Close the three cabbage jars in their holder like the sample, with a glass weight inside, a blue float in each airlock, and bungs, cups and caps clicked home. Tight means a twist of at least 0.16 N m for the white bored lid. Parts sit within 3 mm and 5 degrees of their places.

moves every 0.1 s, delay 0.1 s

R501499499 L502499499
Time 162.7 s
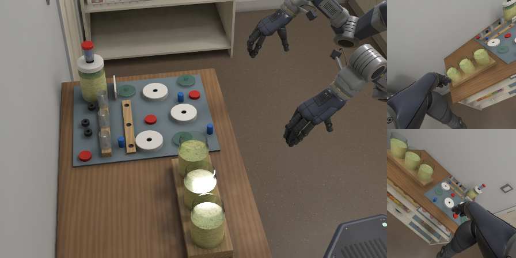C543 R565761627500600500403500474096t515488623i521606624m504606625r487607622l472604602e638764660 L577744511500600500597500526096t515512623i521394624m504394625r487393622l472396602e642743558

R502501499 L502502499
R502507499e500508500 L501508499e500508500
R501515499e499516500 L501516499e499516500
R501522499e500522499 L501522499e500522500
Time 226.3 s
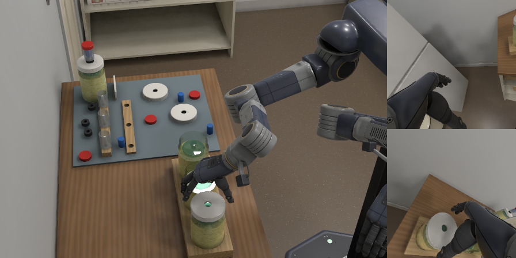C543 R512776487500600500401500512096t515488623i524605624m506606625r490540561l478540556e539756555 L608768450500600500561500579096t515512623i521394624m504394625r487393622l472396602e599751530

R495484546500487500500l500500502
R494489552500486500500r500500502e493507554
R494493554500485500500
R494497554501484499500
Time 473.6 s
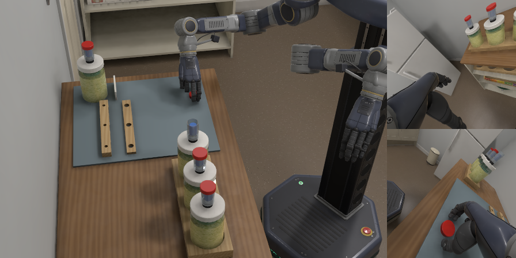C543 R504818645500600500513500401054t515512624i524581626m506581625r490540566l478539560e561783708 L612768527500600500549500587096t515512623i521394624m504394625r487393622l472396602e591752604

R501500500t500504500i500496500m500496500
R502501500t500505500i500495500m500495500
Rt500505500i500495500
Rt500504500i500495500m500496500
Rt500504500i500494500m500496500
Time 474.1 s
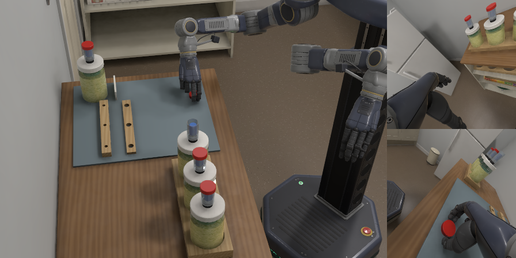C543 R504818645500600500513500401045t515517624i524576626m506576625r490540566l478539560e561784708 L612768527500600500549500587096t515512623i521394624m504394625r487393622l472396602e591752604

Rt500504500i500495500m500496500
Rt500504500i500494500m500496500
Rt500499500i500499500m500496500
Rt500503500i500497500m500499500
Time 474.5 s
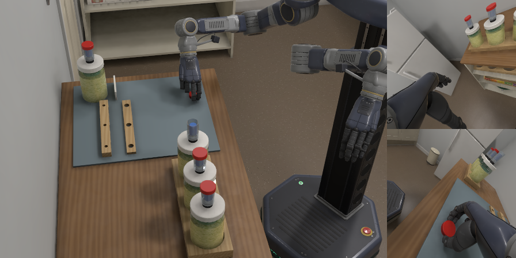C543 R504818645500600500513500401037t515519625i524570626m506572625r490540566l478539560e561784708 L612768527500600500549500587096t515512623i521394624m504394625r487393622l472396602e591752604

R501499500t501513498i499494499m500496499r500500498l501500498
R501494499t502521495i499491497m500493497r500500497e496494503
R501487497t502523494i499489497m500491497r500500497l501500497
R501478492t502523494i498487497m500489497r500500497
R502471486i498487497r500500497l501500498
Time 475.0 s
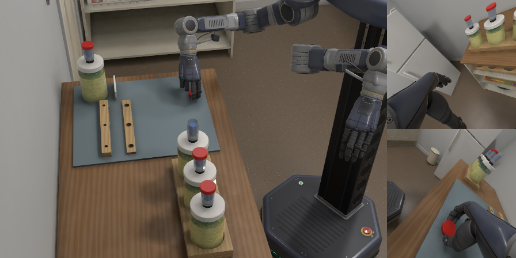C543 R504816644500600500513500401034t515522624i524570625m506571625r490540563l479539557e560782709 L612768527500600500549500587096t515512623i521394624m504394625r487393622l472396602e591752604

R501466477r500500497l500500498
R500463469r500500497l500500498
R501463463e468480489
R501465461r500501497l500501498e467478486
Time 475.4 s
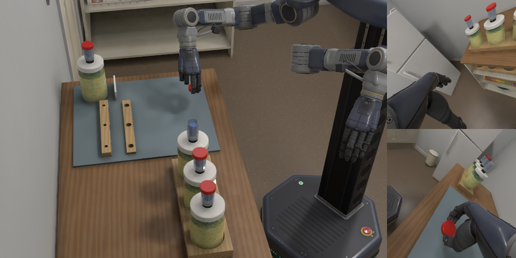C543 R504802635500600500513500401033t515522624i524569626m506571625r490540560l479540555e551777707 L612768527500600500549500587096t515512623i521394624m504394625r487393622l472396602e591752604

R501467459e468479482
R501468458e468479477
R501469457r499501499l500501498e469479474
R501471456e471478471
